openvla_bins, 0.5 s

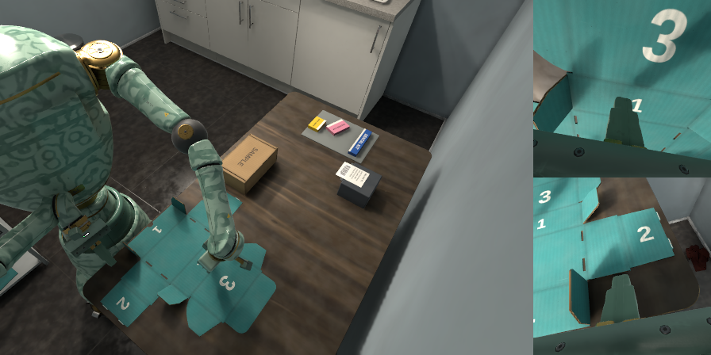R -457 246 919, 54 79 30, -60 60 -52, 0. L -166 248 956, -31 41 86, -61 61 -51, 0. Base. Camera 945, 4 -61 -79

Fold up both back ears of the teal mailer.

131 133 96 158 112 138 64 124 119 138 99 137 114 0 128 128 128
